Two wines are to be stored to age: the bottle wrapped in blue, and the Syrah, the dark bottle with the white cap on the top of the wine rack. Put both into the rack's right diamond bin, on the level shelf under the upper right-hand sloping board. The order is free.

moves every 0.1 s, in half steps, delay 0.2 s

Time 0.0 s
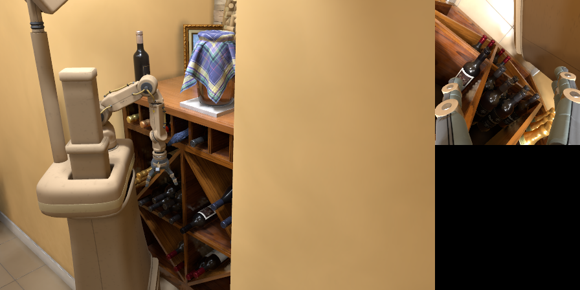C524 R444713621500600500400500491106t500437622i510562623m490562623e436603620

hold
R501490501499502499500
R506474503498506496500
R507452504498510490500
R509432502496514486500
R507420504495516485500
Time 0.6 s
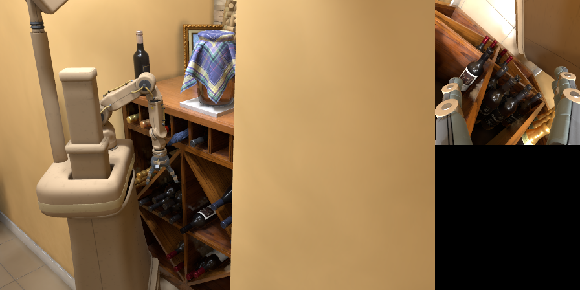C524 R445708621503600499400503495106t500437622i510562623m490562623e435601621

R503414508496518483500
R499410516498518485500t500501500i500499500m500499500
R494410522499516486500
R490412529504516487500t500503501i500498501m500498501
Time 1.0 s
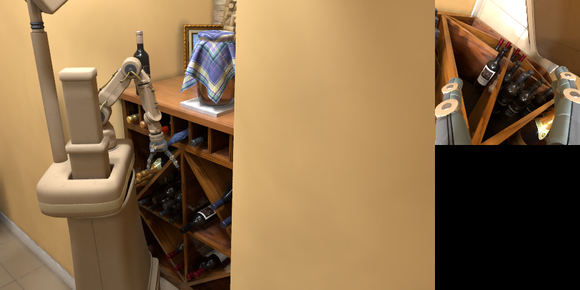C524 R446690622515599495401516507106t500437622i510562623m490562623e421586622

R486412536506516487500t500501500i500500499m500500499
R481414545511512488500i500500499m500500499
R476418551515510489500i500501500m500501500
R470420557520508493500i500501500m500501500
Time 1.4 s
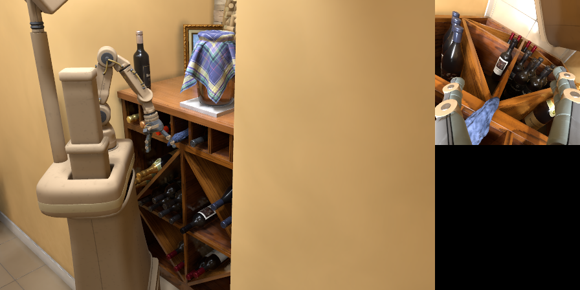C524 R444670628525597496405526520106t500439623i510561623m490561623e399575621

R466424561522506496500i500499500m500499500
R463426564524504497500
R461428564525502499500
R461430564525498499500
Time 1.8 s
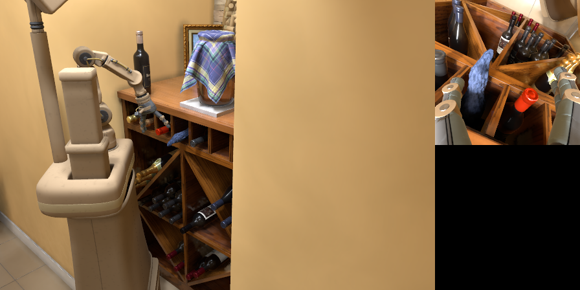C524 R437652641531595508408528529106t500438622i510561623m490561623e379574614

R462430566527498500500
R462428566528496501500t500501500
R464428567530494503500t500500499i500499500m500499500
R464428567530494503500t500501500
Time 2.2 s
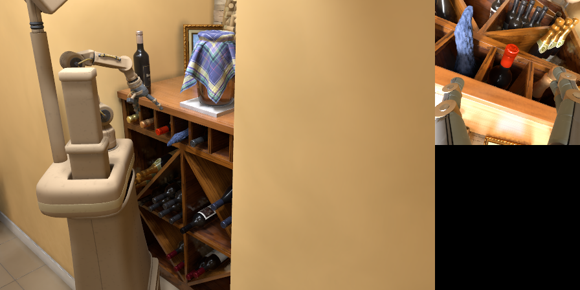C524 R428636654533591527409523534106t500439622i510560623m490560623e372577604

R463428564530494503500
R463428564533494503500
R462428563533492503500
R463428558530492503500
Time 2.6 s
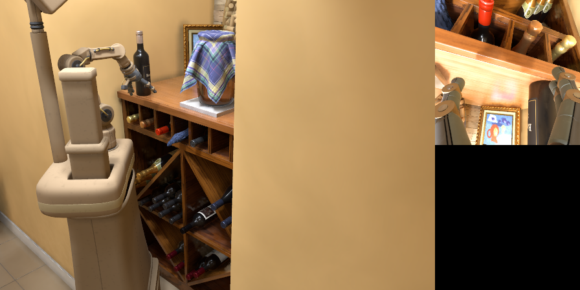C524 R419620668530583547407514534105t500439622i510559623m490559623e373579598

R464430554530492503500
R468438544527492503500
R472448534524494503500
R478460524520494502500
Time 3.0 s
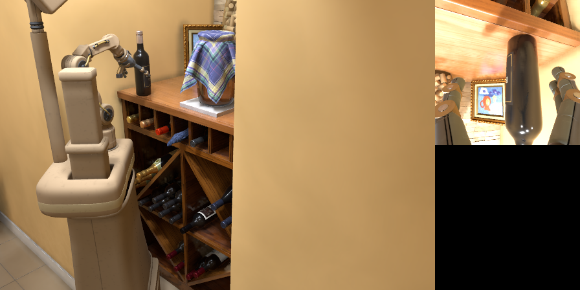C524 R411604680526571566405505532105t500440622i510559623m490559623e377579596

R485474516513496501500
R492484512507498501500
hold
hold
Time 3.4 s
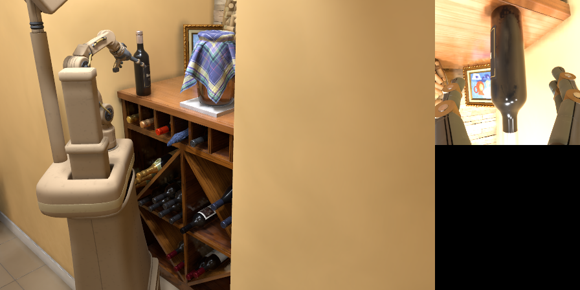C524 R406596684523562575404500529105t500440622i510559623m490559623e379579594

hold
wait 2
R505502507
hold
R504502504
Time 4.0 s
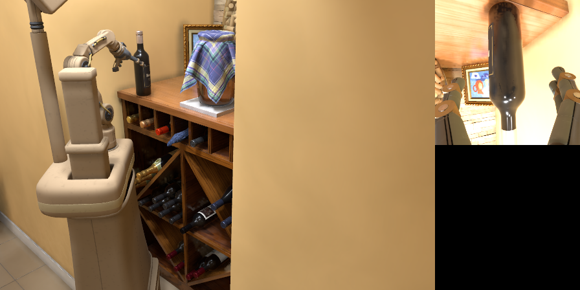C524 R406596685522562575404500529105t500440622i510559623m490559623e379579594

hold
hold
R506506517t500502500i500498500m500498500
R513512533t500504501i500497501m500497501
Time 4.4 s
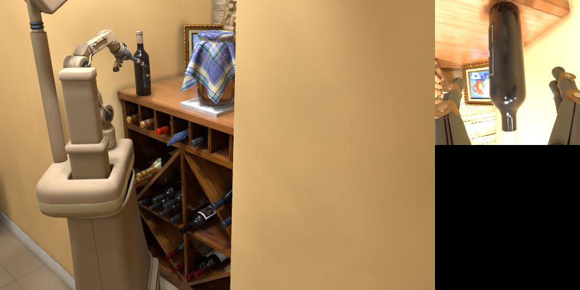C524 R406596685522562575404500529105t500440622i510559623m490559623e379579595

R516516545t500513503i500490503m500490503
R519516547501502499500t500502500i500498500m500498500
R519518547t500508501i500493501m500493501
R516520547t500494498i500504498m500504498
